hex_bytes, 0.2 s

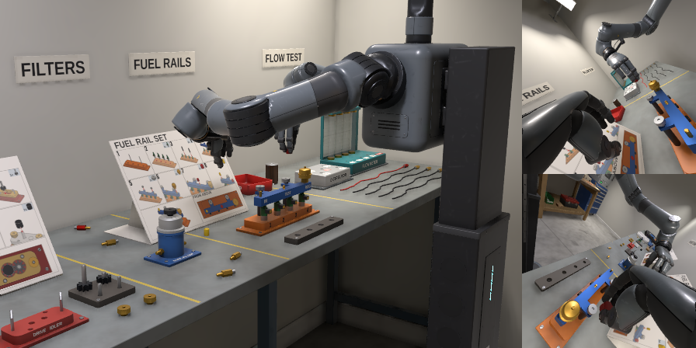R 88 334 1923, 0 100 0, -40 0 -92, 12, tips 17 31 123, 25 60 125, 6 59 124, -14 42 57. L -107 337 1770, 15 89 43, -29 46 -84, 33, tips 17 -22 123, 26 -71 125, 6 -71 125, -13 -40 67. Base. Camera 544, 0 21 98, 100 0 0

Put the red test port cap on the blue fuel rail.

8048007FE800800800FFF8008008008008008008008008008008008008057FF7FF800800800A6A80080080080080080080080080080080080064B7FB847
